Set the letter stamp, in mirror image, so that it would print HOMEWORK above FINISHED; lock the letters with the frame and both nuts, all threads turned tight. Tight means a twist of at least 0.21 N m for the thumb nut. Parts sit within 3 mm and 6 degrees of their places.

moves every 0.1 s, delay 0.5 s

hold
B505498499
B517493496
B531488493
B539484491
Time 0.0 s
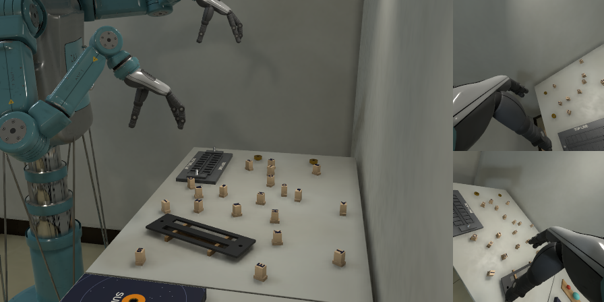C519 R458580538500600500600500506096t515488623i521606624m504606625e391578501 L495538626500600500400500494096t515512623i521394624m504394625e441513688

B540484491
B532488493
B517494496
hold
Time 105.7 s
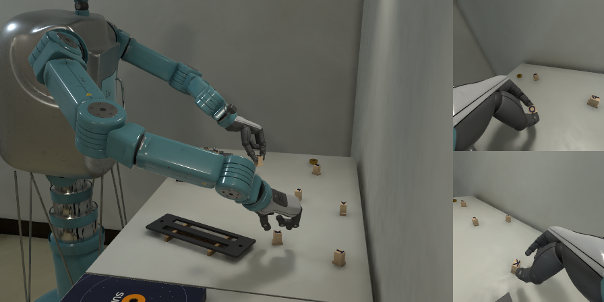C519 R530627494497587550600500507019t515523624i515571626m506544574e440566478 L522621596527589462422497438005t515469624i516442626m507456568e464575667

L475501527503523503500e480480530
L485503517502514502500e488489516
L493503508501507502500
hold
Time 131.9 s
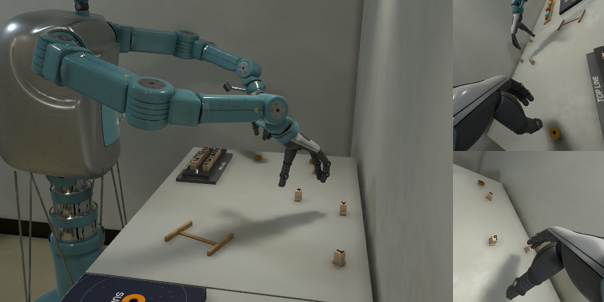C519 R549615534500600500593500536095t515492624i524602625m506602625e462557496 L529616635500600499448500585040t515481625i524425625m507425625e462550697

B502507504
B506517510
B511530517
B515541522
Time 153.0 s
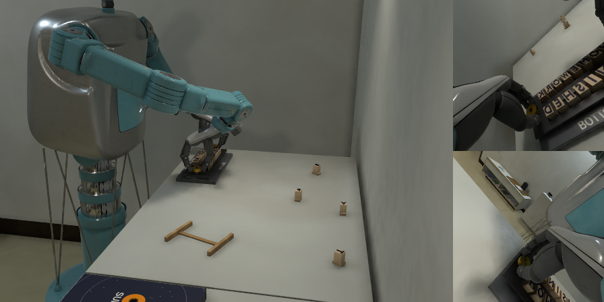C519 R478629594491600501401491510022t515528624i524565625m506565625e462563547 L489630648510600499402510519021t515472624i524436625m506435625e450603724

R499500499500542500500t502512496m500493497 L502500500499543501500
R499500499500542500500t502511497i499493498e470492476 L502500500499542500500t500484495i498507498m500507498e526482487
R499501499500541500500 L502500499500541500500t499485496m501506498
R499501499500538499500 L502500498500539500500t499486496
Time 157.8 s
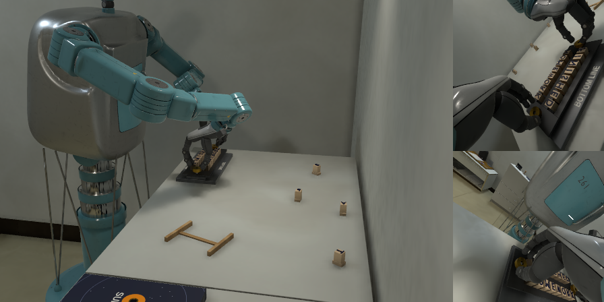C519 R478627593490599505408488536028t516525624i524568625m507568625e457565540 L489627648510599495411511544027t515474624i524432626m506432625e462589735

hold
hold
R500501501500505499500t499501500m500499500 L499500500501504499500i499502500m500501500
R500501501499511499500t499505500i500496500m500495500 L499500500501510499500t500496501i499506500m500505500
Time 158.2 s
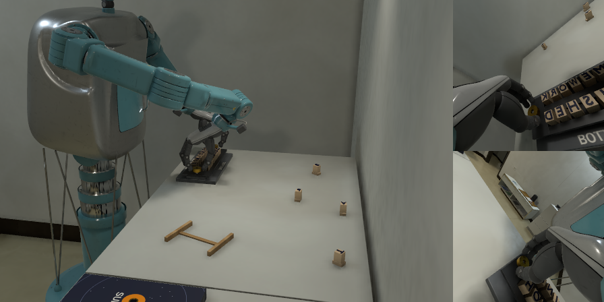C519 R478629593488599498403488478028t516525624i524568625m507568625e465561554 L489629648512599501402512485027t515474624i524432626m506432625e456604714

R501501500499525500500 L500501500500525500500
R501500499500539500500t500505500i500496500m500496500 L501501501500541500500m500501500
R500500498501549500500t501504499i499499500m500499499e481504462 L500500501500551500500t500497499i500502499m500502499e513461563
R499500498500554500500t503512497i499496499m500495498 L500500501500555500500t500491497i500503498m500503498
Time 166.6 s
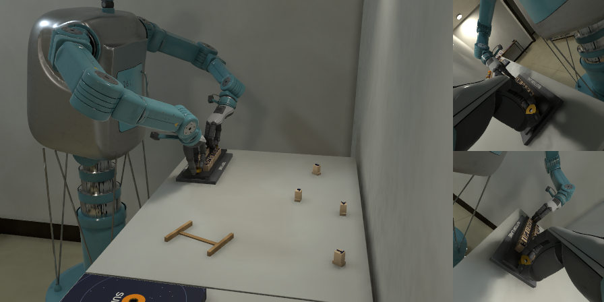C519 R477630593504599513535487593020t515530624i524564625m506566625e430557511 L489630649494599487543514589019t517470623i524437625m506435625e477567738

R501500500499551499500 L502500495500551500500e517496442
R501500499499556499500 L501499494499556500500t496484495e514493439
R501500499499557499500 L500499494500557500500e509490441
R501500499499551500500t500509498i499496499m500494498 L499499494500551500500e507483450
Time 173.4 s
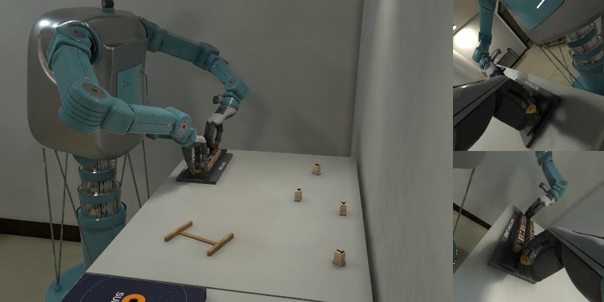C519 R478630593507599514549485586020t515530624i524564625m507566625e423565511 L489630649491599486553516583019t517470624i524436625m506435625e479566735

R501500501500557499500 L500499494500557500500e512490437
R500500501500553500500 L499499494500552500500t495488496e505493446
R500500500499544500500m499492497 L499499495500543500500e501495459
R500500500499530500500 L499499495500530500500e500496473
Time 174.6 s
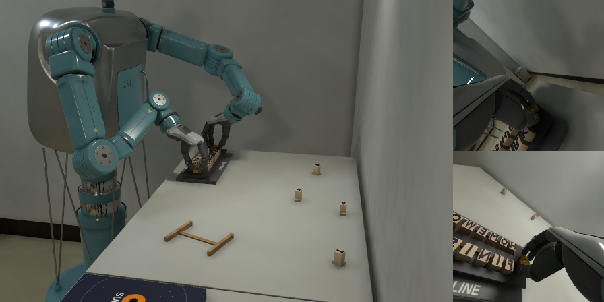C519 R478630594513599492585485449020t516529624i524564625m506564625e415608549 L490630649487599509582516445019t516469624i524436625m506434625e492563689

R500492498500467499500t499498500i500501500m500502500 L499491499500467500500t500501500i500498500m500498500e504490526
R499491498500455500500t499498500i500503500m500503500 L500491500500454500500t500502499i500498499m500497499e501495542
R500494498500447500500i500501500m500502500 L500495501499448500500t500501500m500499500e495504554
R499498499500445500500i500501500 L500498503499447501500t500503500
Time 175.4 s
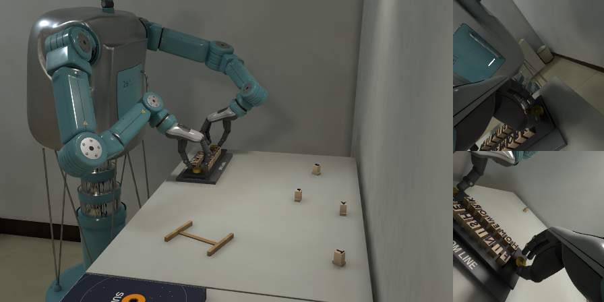C519 R478627593516599499599484500025t516526624i524566625m506567625e413599533 L490627648485599501599516495024t516472624i524433625m506431625e493561699

R503499498501465500500 L499500501499465500500
R503500498500466500500 L499501502500465500500
R502499499501466500500 L499500501500466500500e485490526
R501499500501465500500 L499500500500466500500
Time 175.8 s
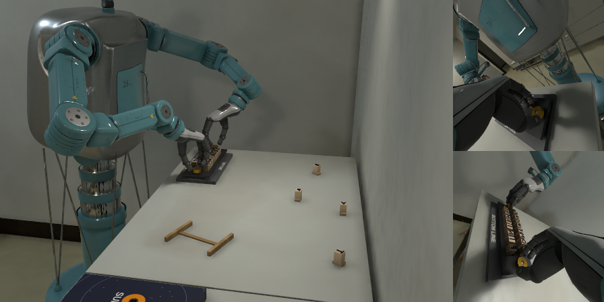C519 R477627594511599509572485568027t516526624i524567625m506568625e413577514 L490627648488599490577516562027t516474624i524432625m506432625e487564723

R501499501501467500500 L498500500499469500500
R501499502501470500500 L498499500499472500500
R501499501500472500500 L498499499499473500500e483515512
R501500500500473500500 L498500499499473500500e477530510
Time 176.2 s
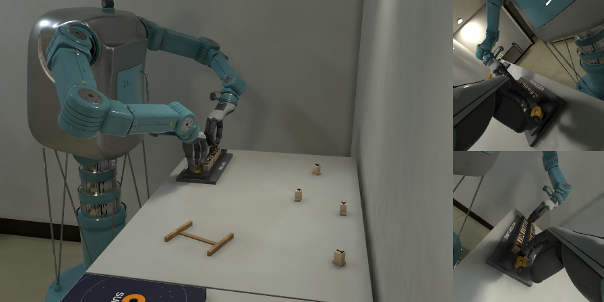C519 R478627593505599514530485594027t516526624i524568625m506568625e422566511 L490627649495599486535515592027t515474624i524432625m506432625e479562738

R501500500500469500500 L499501500500468500500
R501501501499464500500 L501500500500463500500
R502500501499460500500e537497534 L501499499500460499500
R501500501499454500500 L501499498500454499500e483550476
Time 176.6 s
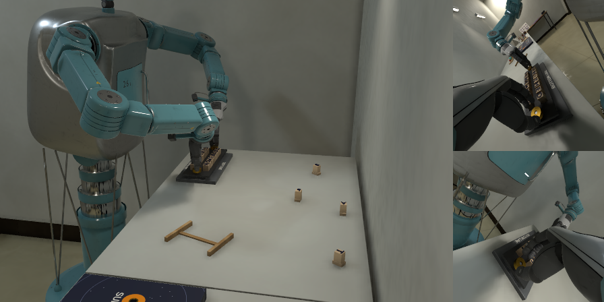C519 R478626593498599517484483597028t516526624i524568625m506568625e432568517 L489627649502599484492516598027t515474624i524432625m506432625e474558745

R501501502500448500500 L501500498500447499500
R500504502500445500500e534492550 L500503499500444499500
R500507502499445499500e531482547 L500506498500445499500
R501508501499453499500e524480539 L499508498501453499500
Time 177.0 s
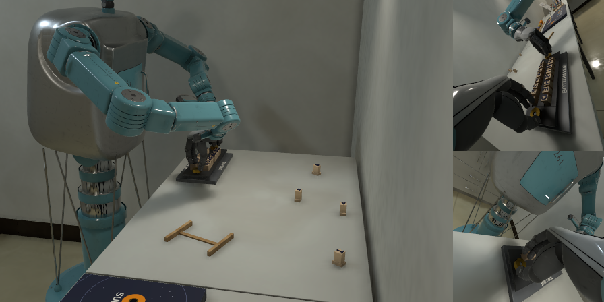C519 R478626593490599513440483578028t516526624i524568625m506568625e444570527 L489627649509599487447516583027t515474624i524432625m506432625e465571748

R501507501499463500500e515489529 L498507498501463500500
R500504501499479500500e506496515 L499504498501479500500e490515469
hold
hold
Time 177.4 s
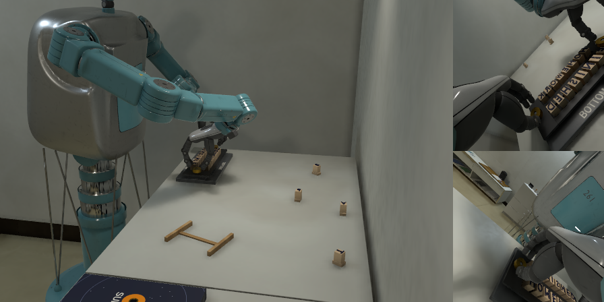C519 R478627594483599504403483515028t516526624i524568625m506568625e459567545 L489627648516599496404517524027t515474624i524431625m506432625e458594733

R500501500
hold
hold
R500500500501504500500t499505500i500497500m500496500 L500501500500504500500t500496500i500503500m500505500
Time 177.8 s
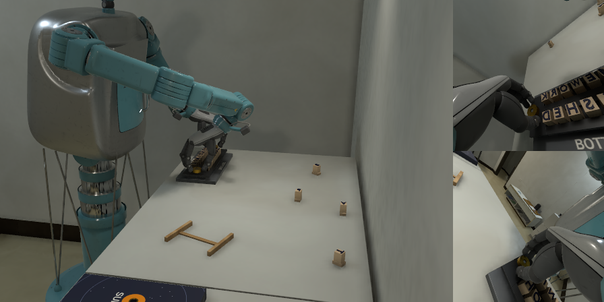C519 R478629594484599495406483471028t516526624i524568625m506568625e466562558 L489629648516599503403516480027t515474624i524431625m506432625e453606712

R500501499501510500500 L500501500500510500500
R500501499500524499500i500497500m500496500 L501501501500524500500i500503500
R500500498500539500500t500499500i500497501m500501501 L501501501500539500500t500501500i500504500m500500499
R500500498500549500500t502510497i499498499m500496498e481505460 L500501502500548500500t500494499i499501500m500503499e514459562
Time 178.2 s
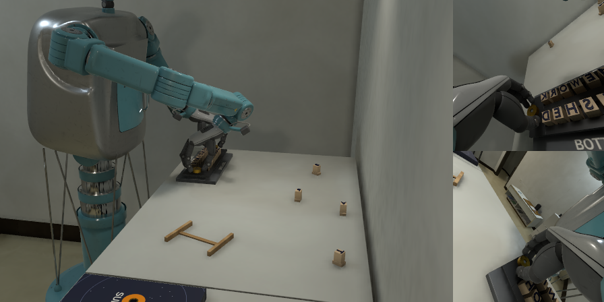C519 R478630594484599495406483471028t516526624i524568625m506568625e466562558 L489630648516599504403517480027t515474624i524431625m506432625e452606712

R499501497500553500500t504519494i498493498m500492497 L501501502500553500500t500482495i499506498m500508497
R499500498500555500500t504523492i498492497m500490496e467503449 L501502502500555501500t501473491i498509497m499513495
R498500498501554501500t504520494m500491497 L501502502500553501500
R498499498501546501500 L503500502499545500500t498478492i499506498
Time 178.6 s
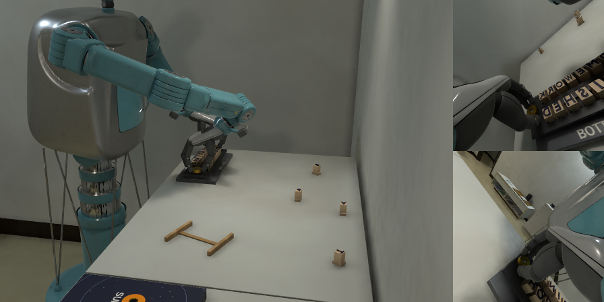C519 R478630594484599499401484496023t514528625i524566625m506565625e465563555 L489630648517599500402517505023t516473624i524435625m506435626e453604719

R498499499501537500500e468497468 L503500501499536500500t496481493i499505498
R498500499501532500500 L503500501499532500500t496482494m500510496
R498500499501530500500t503518495m499492497 L504500500499530500500t495484495i499504499
R498500500500529500500t503517495i499492498 L504500500500528500500t495485495m501509497
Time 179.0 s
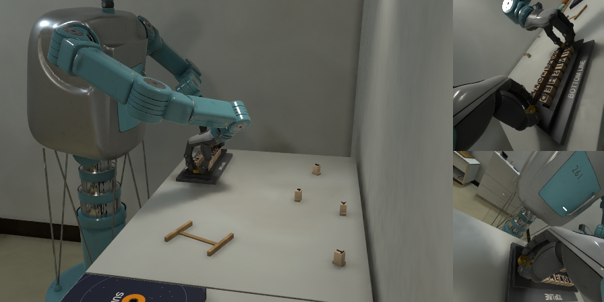C519 R478630593489599510427485566020t514530624i523565625m506565625e455565536 L488630648511599489433516573017t519469624i523438624m506436625e459584743

R498500500500528500500t503516495 L505500500500527500500t494486495i500503499
R499500500500528500500t503515496i499492498m500493498e482489485 L505500499500527500500t494487496m501508497
R499500500500527500500t503514496 L504500498500527500500t493487496i500503499m500507497e510509485
R499500500500526500500i499493498m500494498 L504500498500527500500t493488496
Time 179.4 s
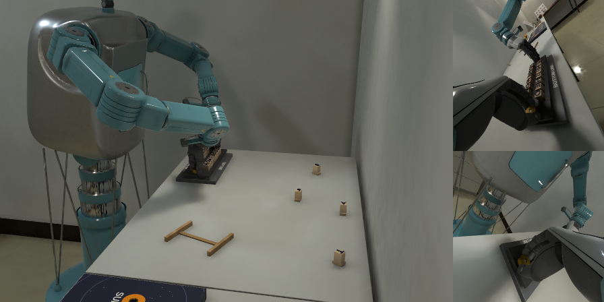C519 R478630593496599515472484595020t514530624i523565625m507565625e441565521 L488630649504599484480516597017t519469624i523438624m505436625e467568748

R499500500501525500500t501509498i499495499m500496499 L504500498499526500500t492488496
R498500501501525500500m500496498e483505494 L504500497499526500500
R498500502501526500500t501508498e476522497 L504499497499527499500
R499501501501530500500t502510497 L504499496500530499500t493487495m500509497
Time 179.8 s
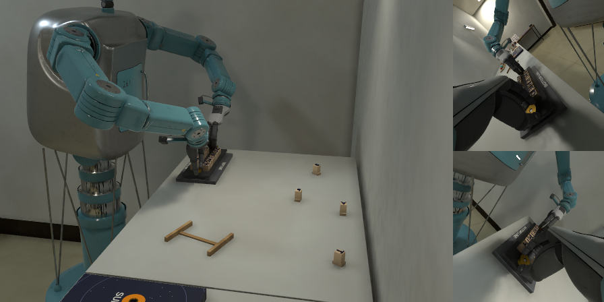C519 R478630593502599515513485598020t515531624i524566625m506565625e432562514 L489630649497599484518516597018t519470624i524438624m507436625e475561743

R499501501500533500500t503511497 L504500496500533499500
R500501501500536500500t503513496i500495498m500494498 L503500495500535500500e518500458
R500501501500543500500t504513496i499494498 L503500495500542500500t494485495i499504499e519498449
R501501501500551500500t504514496m500493498e490557536 L502500494500550500500t495484495m499510496e519496439
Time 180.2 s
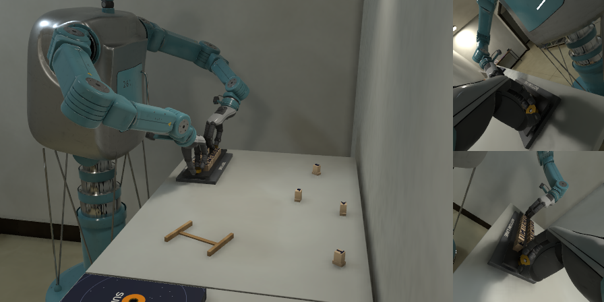C519 R478630593508599513548484586021t514530624i524565625m506565625e426560511 L489630649491599486553517583018t517470624i524438624m506435625e479565736

R501500501500556500500t504515496i499493498 L501500494500555500500i499505499e515493436
R501500501500556499500t504516495 L501500494500554500500e509492440
R501500501499548499500 L500500494500547500500t494485495e503494451
R501500501499537500500 L499500494500537500500e500496464
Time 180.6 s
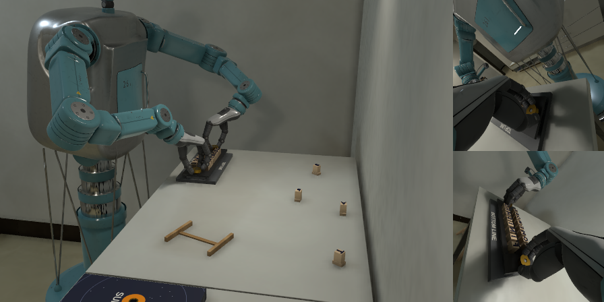C519 R477630593513599508583484553020t514530624i524565625m506565625e416574512 L489630649485599492586517548018t516470623i524437624m507435625e486567722

R501500500499522500500 L499499495500521500500
L499499496500508500500t494487496
hold
R500500499500500501500t502515496m500495498
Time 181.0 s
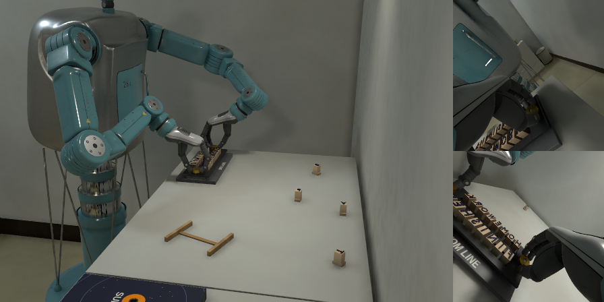C519 R477630594516599497597484480020t515530624i524565625m506564625e415597531 L490630649484599504595517475018t516469623i524437625m507435625e492564699

hold
hold
R500499499500497500500t501510498i499496499m500497499 L498498496499497500500t497491497i499503499m500508497
R500497499500490500500t500503500i500499500m500499500 L498496496499491500500t499497499i500501500m500503499
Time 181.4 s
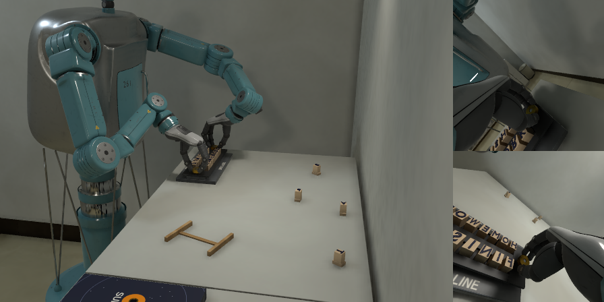C519 R477630594515599492588483455020t515530624i524565625m506564625e417605544 L490630649485599509586517452018t515469623i524437625m507434626e492563690

R500493498500476500500t500499500i500501500m500501500 L499493497499476500500t500501500i500499500m500499500
R500490498500461500500i500501500m500502500 L499490498499462500500t500501500i500499500
R500493498500451500500t500499499i500503500m500503500e491453440 L500492501500452501500t500502500i500498500m500497500e497500548
R500497499500447500500t500497500m500503500e493444443 L500496502500448501500t500503500i500497500m500497500e493500555
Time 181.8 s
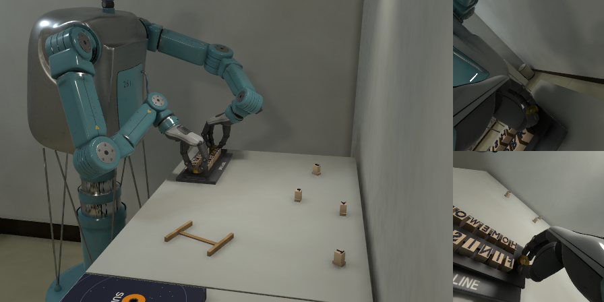C519 R477630594514599493588484456020t515530624i524565625m506564625e417605544 L490630649486599509586517452018t515469623i524437625m507434626e492563690

R499499498500447501500m500503500 L500498502500449500500t500503501i500497501e487501557
R499500498501449501500 L499499502500451500500t501503501i500497501
R500499498501456500500i500501500 L499500502499456501500
R502499498501463500500 L499501502499463501500i500499500e482497540
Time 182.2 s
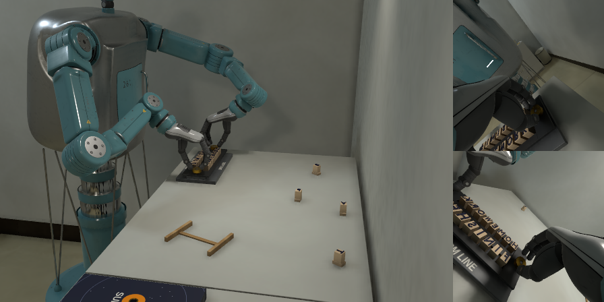C519 R478627593516599499599484496022t515528624i524566625m506565625e415598532 L490627648484599501598516490020t514470623i524436625m507434626e492563698

R502500498501467501500 L499500501499468500500
R502500498501468501500 L499500500500469500500
R502500499500468500500 L499501501500468500500
R502499500500467500500e519506510 L499500501500468500500
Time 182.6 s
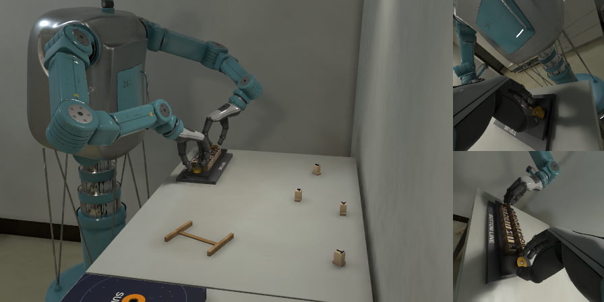C519 R477627593512599509575485565027t515526624i524568625m506568625e415575513 L490626648487599490579516559027t515474624i524433626m507431625e487564722

R501499501501467500500 L499500501500468500500
R500499501501469500500 L499500500499470500500
R501499500501471500500 L498499499499472500500e485506513
R501500500500472500500 L497499499500473500500e480521511
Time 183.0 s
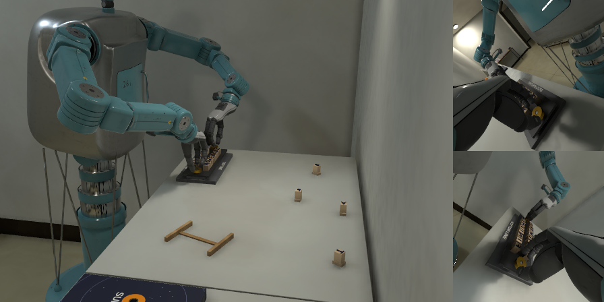C519 R478627593506599514536485592028t515525624i524568625m506569625e423563510 L490627649493599485542516589028t515475624i524432626m507431625e480562736

R501500501500470500500 L498500500500471500500e476531509
R501500501499466500500 L500501500500466500500
R502500501499462500500 L501500499500462500500
R501500501500457500500 L501499498500457499500
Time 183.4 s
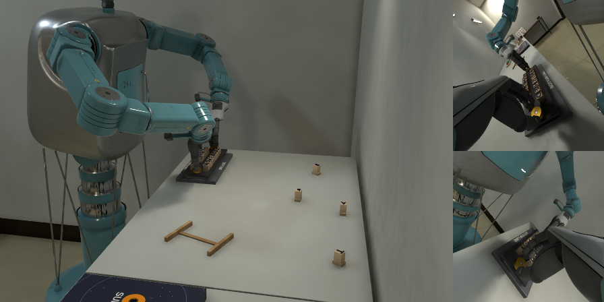C519 R478626593499599516490484598028t515525624i524568625m506569625e431566515 L489627649501599484499516599028t515475624i524432626m507431625e474559745

R501501501500451500500e539492543 L501499498500451498500e481553470
R501503502499447499500 L501501499500447499500
R501505502499446499500e531491549 L500505499500446499500
R500508502499450500500e526487544 L499508498501450499500
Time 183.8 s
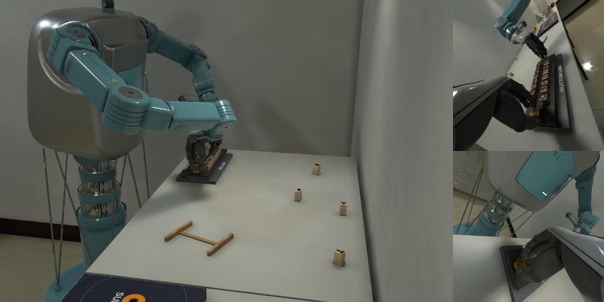C519 R478626593492599514446484583028t515525624i524568625m506569625e443568524 L488627649507599486455515588028t515475624i524432626m507431625e465570748

R500508501499458500500e519485535 L498508497501458500500
R500506500499472499500e511491522 L499507498501472500500
R500503500499487499500 L500503499501488500500
L500501499501497500500
